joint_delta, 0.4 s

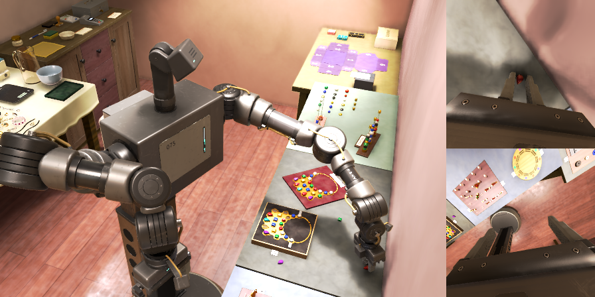R joints -25 140 35 112 -69 39 146, 446 -382 404, 0 0 -100, 0 -100 0, 110. L joints 83 17 -117 49 -62 2 6, 674 312 21, 13 14 -98, 86 -51 4, 22. Torso joints 831. Camera 898 -715 1206, -52 61 -60, 75 66 0

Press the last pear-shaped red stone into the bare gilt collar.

L495497499492504501497500
